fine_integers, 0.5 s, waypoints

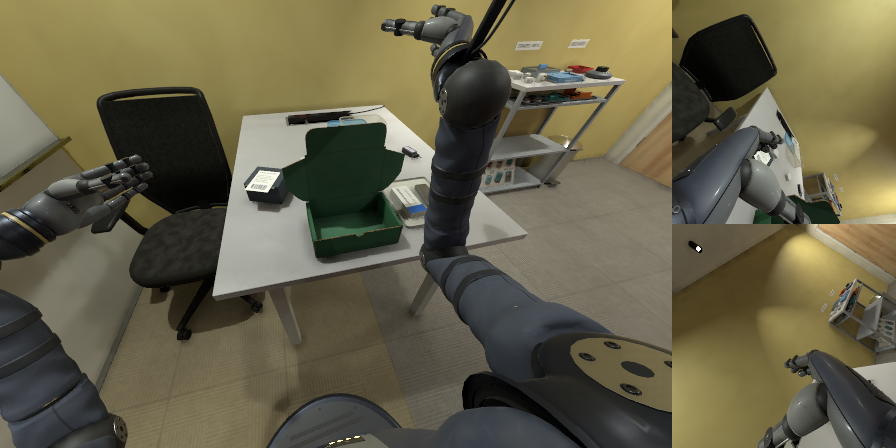R 574 -307 1202, 93 33 17, 32 -94 9, 96, tips 15 -12 123, 21 106 124, 4 106 125, -13 107 122, -28 104 102. L 570 215 1015, 25 -96 15, -95 -21 24, 96, tips 15 12 123, 21 -106 124, 4 -106 125, -13 -107 122, -28 -104 102. Camera 128 -25 1227, 67 -22 -71, -31 -95 0
57401,-30704,120245,-18608,-4117,-22514,9600,1492,-1201,12307,2111,10562,12425,393,10631,12533,-1256,10666,12164,-2815,10435,10224,56986,21478,101477,13357,-7981,12839,9600,1503,1195,12310,2112,-10563,12425,397,-10616,12531,-1257,-10691,12153,-2815,-10436,10223

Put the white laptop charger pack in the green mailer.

57305,-30739,127874,-18608,-4116,-22516,9600,1492,-1200,12307,2113,10562,12425,393,10631,12533,-1256,10666,12164,-2815,10434,10224,56936,21465,109119,13357,-7977,12837,9600,1503,1195,12310,2112,-10563,12425,397,-10616,12531,-1257,-10691,12154,-2815,-10436,10223
